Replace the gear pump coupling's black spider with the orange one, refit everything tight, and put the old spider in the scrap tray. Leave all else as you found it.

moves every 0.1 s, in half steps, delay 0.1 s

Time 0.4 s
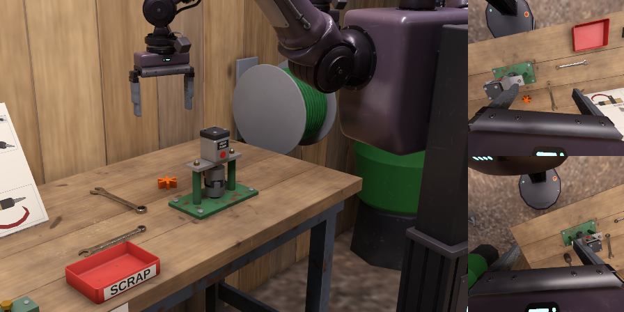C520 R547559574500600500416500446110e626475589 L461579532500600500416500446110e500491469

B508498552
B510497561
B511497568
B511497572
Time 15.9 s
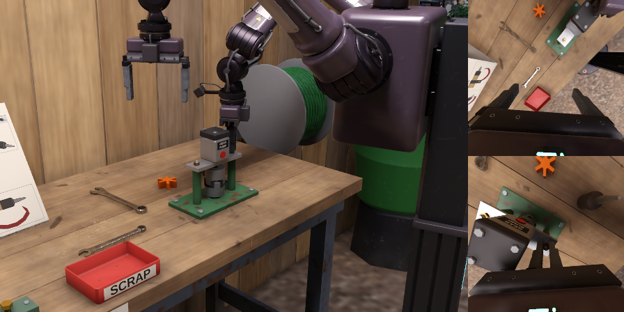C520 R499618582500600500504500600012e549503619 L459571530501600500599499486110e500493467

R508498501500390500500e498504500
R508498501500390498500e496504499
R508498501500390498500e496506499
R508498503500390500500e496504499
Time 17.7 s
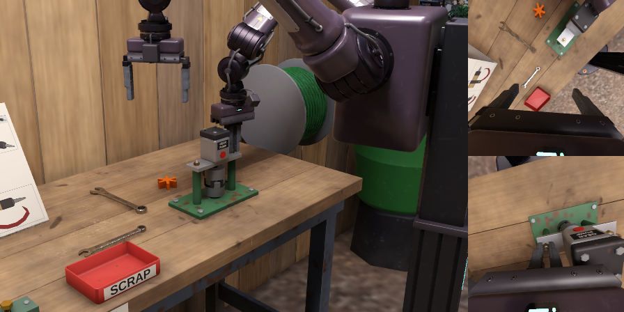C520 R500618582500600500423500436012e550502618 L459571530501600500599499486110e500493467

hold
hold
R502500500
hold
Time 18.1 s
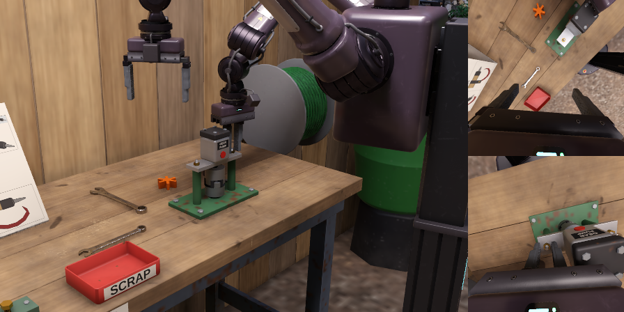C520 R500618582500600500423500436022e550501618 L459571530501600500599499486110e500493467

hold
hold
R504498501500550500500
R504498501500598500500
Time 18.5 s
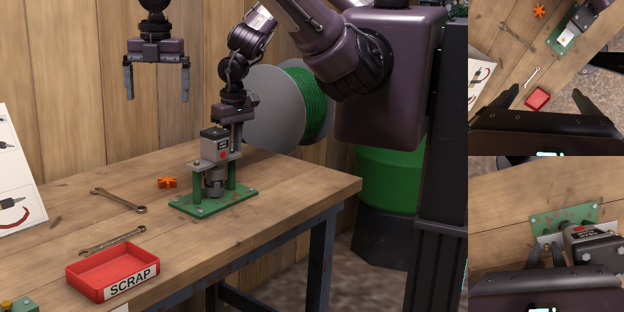C520 R500618582500600500420500440022e549502618 L459571530501600500599499486110e500493467

R502500502500612500500
R502500502500612500500
R502498500500612500500
R502498500500614500500
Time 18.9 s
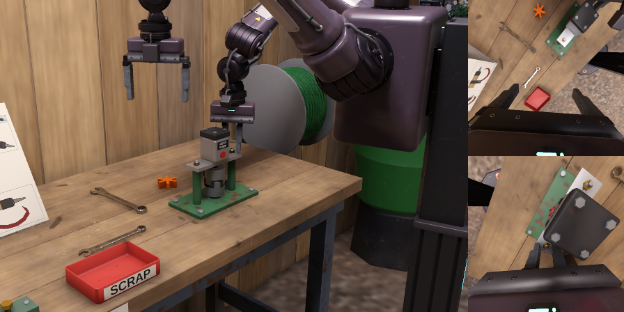C520 R500618582500600500402500522022e549508624 L459571530501600500599499486110e500493467

R504500501500614500500e495528515
R504500501500612500500
R502498500500612500500
R502498500500614500500
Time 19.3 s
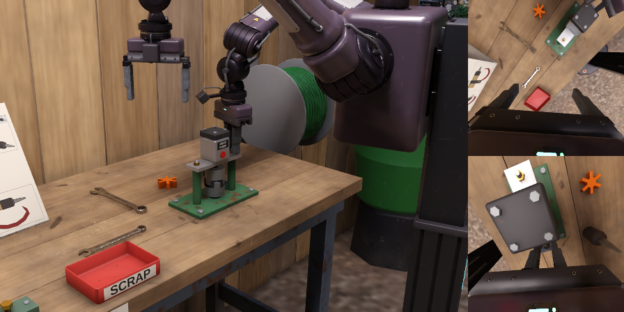C520 R500618582500600500454500589022e548514628 L459571530501600500599499486110e500493467

R502500498500614500500e496526512
R502500500500614500500
R502498500500612500500
R504498501500612500500e497518506
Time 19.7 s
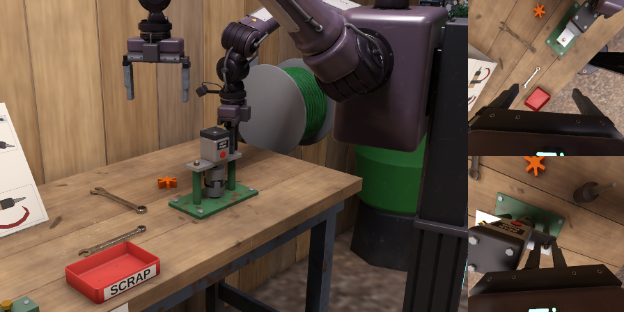C520 R499618582500600500539500592022e548520631 L459571530501600500599499486110e500493467

R504498501500614500500e498500498
R502498500500614500500e497500495
R502500498500612500500e497500495
R502500500500612500500
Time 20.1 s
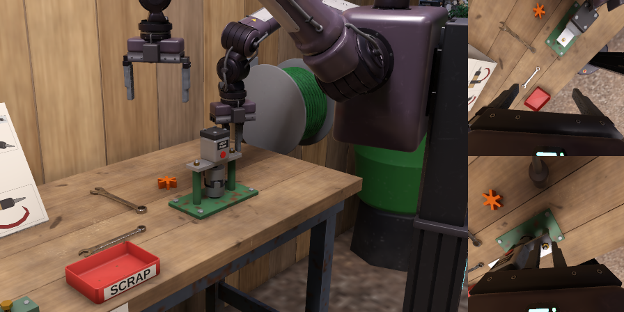C520 R499618582500600500596500530022e548522632 L459571530501600500599499486110e500493467

R502498500500614500500e498500498
R502498500500614500500e498498498
R504498501500612500500e498498498
R504500501500614500500e498502500
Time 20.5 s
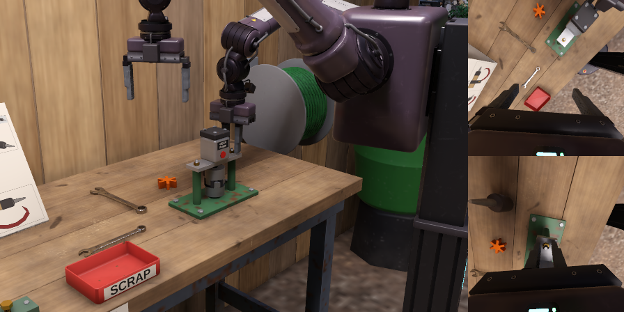C520 R499618582500600500584500446022e548523632 L459571530501600500599499486110e500493467

R502500500500614500500e497498495
R502498500500604500500e498500498
R502498500500564500500
R502498500498522500500
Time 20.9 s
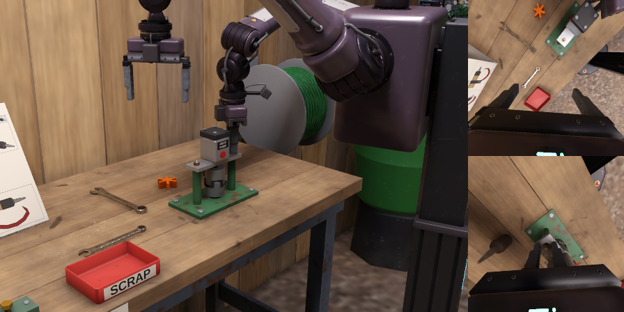C520 R499618582500600500521500402022e547522632 L459571530501600500599499486110e500493467

hold
R504500501500500500500
hold
R504500501500500500478
hold
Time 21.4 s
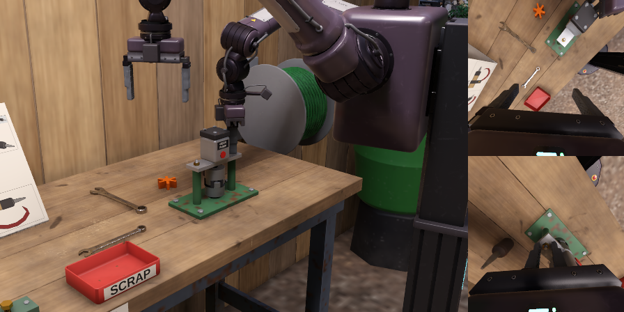C520 R499618582500600500516500401022e547523632 L459571530501600500599499486110e500493467

hold
hold
hold
hold
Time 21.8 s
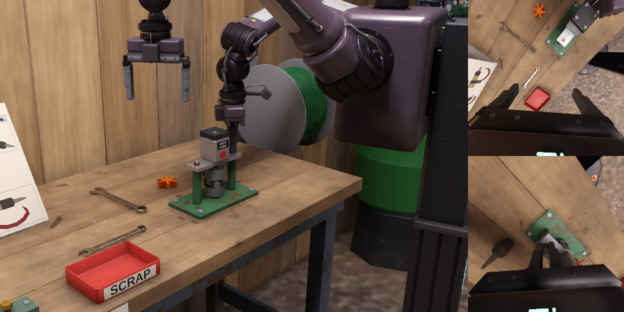C520 R499618582500600500516500401012e548523632 L459571530501600500599499486110e500493467

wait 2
R502498500500454500500e499488494
R502498500500408500500
R502498500500394502500e500474486
R502498500500392502500
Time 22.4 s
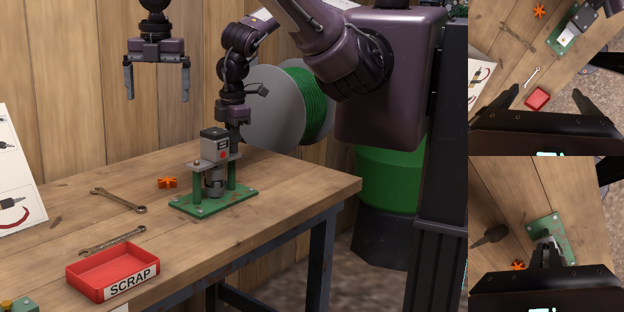C520 R499618582500600500557500418012e548521631 L459571530501600500599500486110e500493467

R502498500500392500500
R502498500502392502500e499474482
R502498498500392502500
R502498498500392502500e501472480
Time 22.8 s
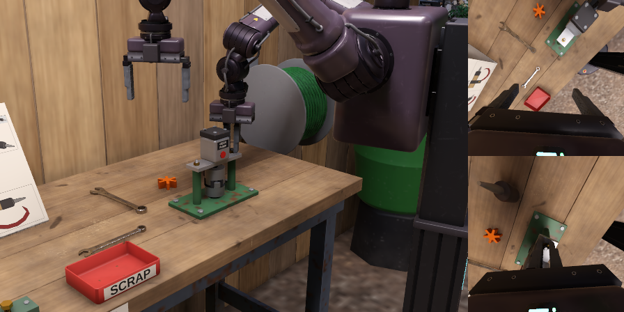C520 R499618582500600500599500487012e548514628 L459571530501600500599499486110e500493467

R504498499500392502500
R504498499500394502500
R504498499500394500500e500474476
R504498499500392500500
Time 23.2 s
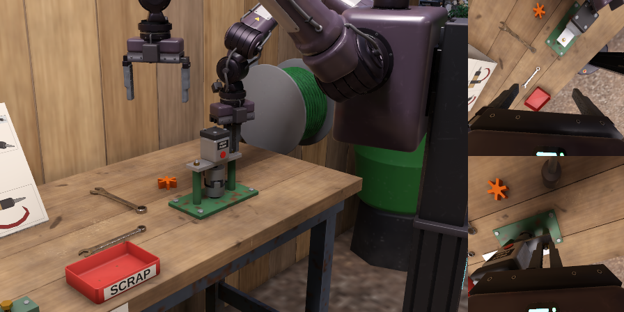C520 R499618582500600500577500564012e549509624 L459571530501600500599499486110e500493467

R504498499500392502500
R504498499500392502500e500488488
R504498499500394500500e499496494
R504498501500394500500e498502498
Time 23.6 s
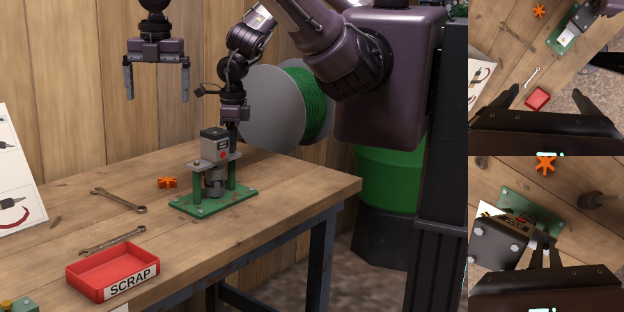C520 R499618582500600500504500600012e549503619 L459571530501600500599499486110e500493467

R504498501500392500500e498504502
R504498501500392500500e498500498
R504498501500392500500e498504500
R504498501500394500500e498502500
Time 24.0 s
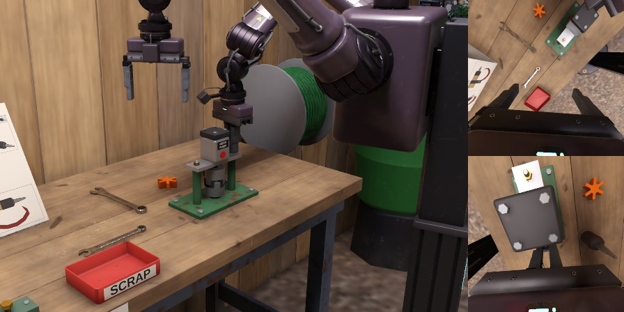C520 R499618582500600500429500571012e549503619 L459571530501600500599499486110e500493467

R504498501500394500500e498502500
R504498501500392500500e498504502
R504498501500392500500e498500498
R504498501500392500500e498502500
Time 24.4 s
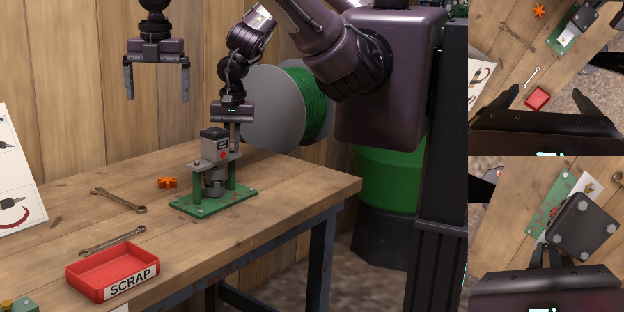C520 R499618582500600500400500496012e549503619 L459571530501600500599499486110e500493467

R504498501500392500500
R504498501500400500500
R504498501500438500500
hold
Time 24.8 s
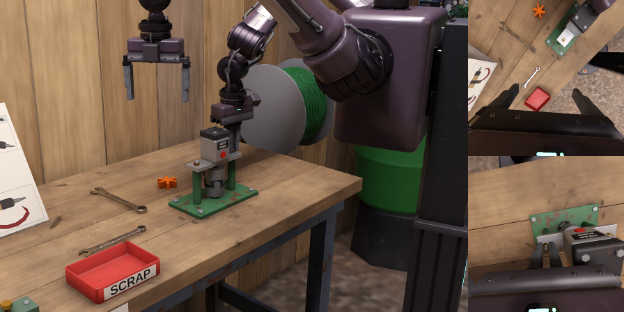C520 R499618582500600500430500428012e550501617 L459571530501600500599499486110e500493467

hold
hold
R504498501500500500510
hold
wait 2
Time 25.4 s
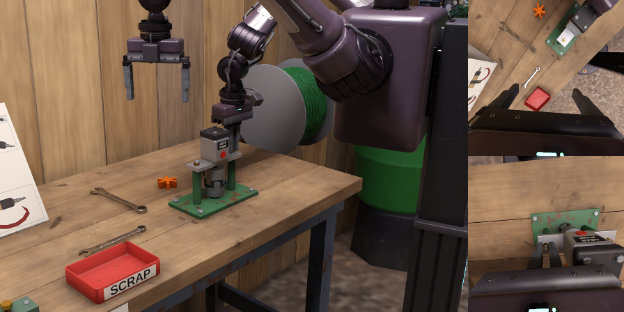C520 R499618582500600500433500426012e550500616 L459571530501600500599499486110e500493467

R502498500
hold
hold
hold
R504498501500548500500
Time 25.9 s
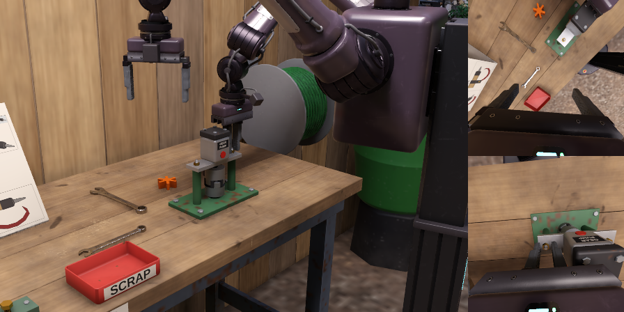C520 R499618582500600500433500426022e550500616 L459571530501600500599499486110e500493467

R504498501500598500500
R502500500500612502500
R502500500500612502500
R502498502500612500500
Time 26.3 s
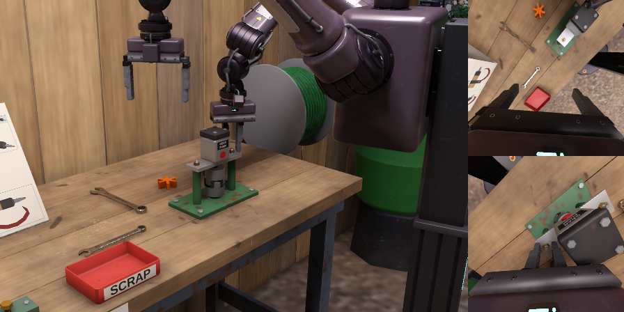C520 R499618582500600500401500486022e549505621 L459571530501600500599499486110e500493467

R502498500500614500500
R504498499500614500500
R504498501500612500500
R502500502500612500500e495526515
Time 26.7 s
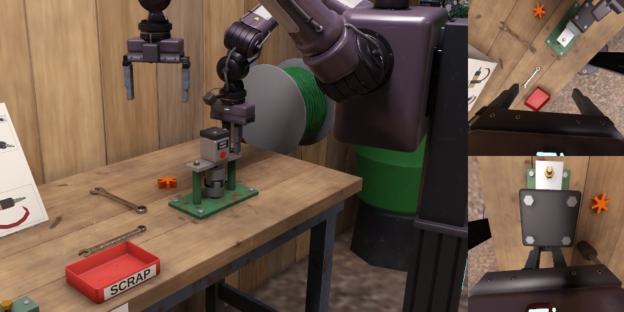C520 R499617582500600500426500567022e548512626 L459571530501600500599499486110e500493467

R502500500500614500500
R502498500500614502500
R504500501500612500500
R504500501500612500500e496524510
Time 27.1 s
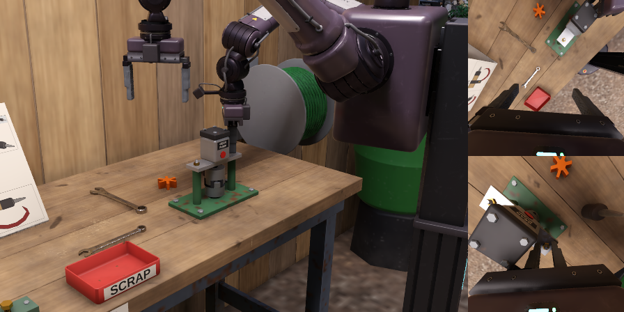C520 R499617582500600500503500600022e548518630 L459571530501600500599499486110e500493467

R504498501500614500500
R504498501500614500500e498506500
R502500500500614500500
R502498498500612500500e497500495
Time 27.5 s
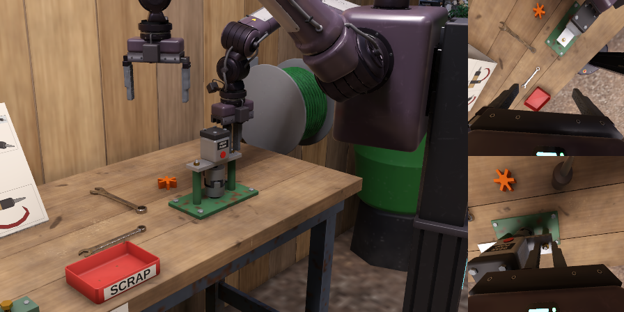C520 R499618582500600500579500562022e548522632 L459572530501600500599499486110e500493467

R502498500500612500500e499494496
R502498500500614500500e498500498
R502500500500614500500e498502500
R504500501500614500500e498506502
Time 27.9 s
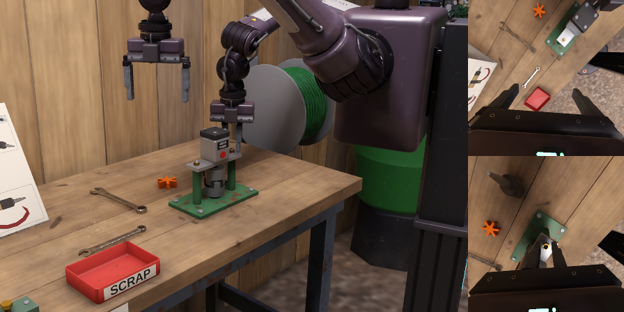C520 R499618582500600500598500480022e548522632 L459571530501600500599499486110e500493467

R504498501500612500500e498500498
R502498500500612500500e500500500
R502498500500606500500e500494498
R504498501500566500500
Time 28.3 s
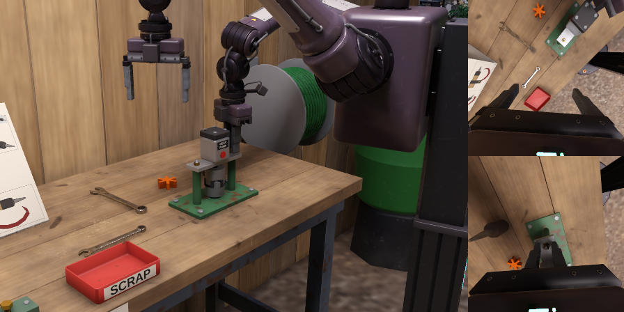C520 R499618582500600500548500412022e548522632 L459571530501600500599499486110e500493467

hold
hold
R502500500
R502500500500500500478
hold
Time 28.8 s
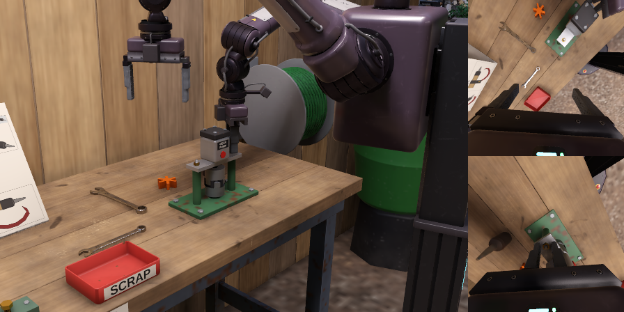C520 R499618582500600500531500405022e548521632 L459571530501600500599499486110e500493467

hold
hold
hold
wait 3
R502498500500452500500
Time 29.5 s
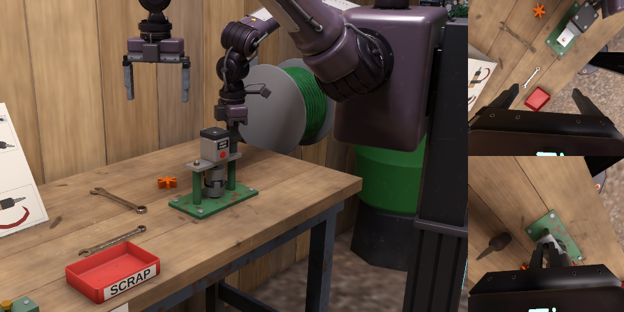C520 R499618582500600500531500405012e547521631 L459571530501600500599499486110e500493467

R502498500500402500500e502476490
R502498500500388502500
R502498500500386500500e502472486
R502498500500386500500
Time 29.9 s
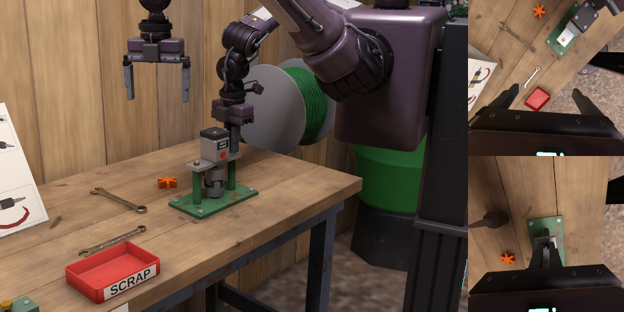C520 R499618582500600500578500437012e548518630 L459571530501600500599499486110e500493467

R504498501500386502500e501474482
R504498501500386500500
R504498499500386500500e500472476
R504498499500386500500
